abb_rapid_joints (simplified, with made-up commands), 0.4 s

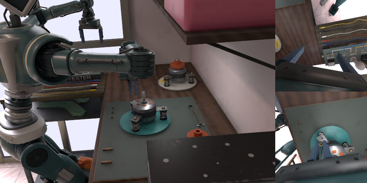R joints 90 60 -98 121 -94 83 5, 385 -236 930, 1 0 -100, 83 -56 1, 13. L joints 102 43 -86 96 -80 101 -100, 474 204 1082, 0 0 -100, -45 89 0, 110. Torso joints 400. Base. Camera -297 -1071 1455, 58 69 -44, 74 -67 -6
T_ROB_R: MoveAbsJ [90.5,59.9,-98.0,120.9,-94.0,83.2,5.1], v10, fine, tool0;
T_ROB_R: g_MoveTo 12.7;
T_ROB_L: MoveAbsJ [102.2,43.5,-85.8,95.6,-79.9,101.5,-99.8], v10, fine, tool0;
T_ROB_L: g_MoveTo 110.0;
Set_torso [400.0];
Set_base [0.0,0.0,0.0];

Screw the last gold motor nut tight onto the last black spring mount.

T_ROB_R: MoveAbsJ [87.9,59.6,-99.1,120.4,-96.9,80.9,5.4], v60, fine, tool0;
T_ROB_R: g_MoveTo 7.7;
Set_base [0.0,0.1,0.0];
